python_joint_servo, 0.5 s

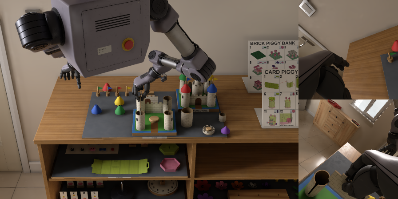R joints -21 35 107 71 -62 -68, 307 -315 169, 4 9 -100, 41 91 9, 0, tips 15 40 124, 21 54 125, 5 52 125, -12 42 56, -28 40 52. L joints 53 -23 8 136 33 -135, 615 -96 184, 0 0 -100, -100 0 0, 96, tips 15 12 123, 26 -105 124, 5 -106 125, -16 -106 122, -40 -102 103. Torso joints 709. Base. Camera -1261 559 1251, 74 -43 -52, -51 -86 -1
right.servo_j([-0.370, 0.602, 1.867, 1.245, -1.090, -1.194])
right.gripper.move(0.000)
right.move_thumb(0.015, 0.040, 0.124)
right.move_index(0.021, 0.054, 0.125)
right.move_middle(0.005, 0.052, 0.125)
right.move_ring(-0.012, 0.042, 0.056)
right.move_little(-0.028, 0.040, 0.052)
left.servo_j([0.927, -0.408, 0.140, 2.380, 0.583, -2.350])
left.gripper.move(0.096)
left.move_thumb(0.015, 0.012, 0.123)
left.move_index(0.026, -0.105, 0.124)
left.move_middle(0.005, -0.106, 0.125)
left.move_ring(-0.016, -0.106, 0.122)
left.move_little(-0.040, -0.102, 0.103)
torso.move(0.709)
base.move(0.000, 0.000, 0.000)

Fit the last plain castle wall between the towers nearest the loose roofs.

right.servo_j([-0.326, 0.527, 1.733, 1.240, -1.086, -1.313])
right.move_thumb(0.017, 0.051, 0.119)
right.move_index(0.021, 0.047, 0.123)
right.move_middle(0.005, 0.046, 0.122)
right.move_little(-0.027, 0.039, 0.052)
